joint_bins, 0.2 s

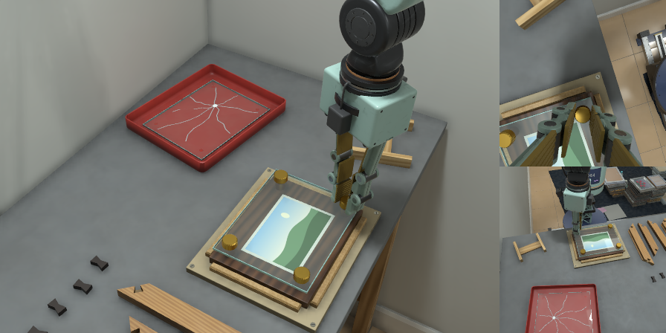R joints 19 41 119 0 20 -83, 654 -221 76, 0 0 -100, -90 44 0, 24. Torso joints 168. Camera 456 507 808, 35 -65 -68, -87 -49 2

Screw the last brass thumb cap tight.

128 128 128 126 128 193 1 128
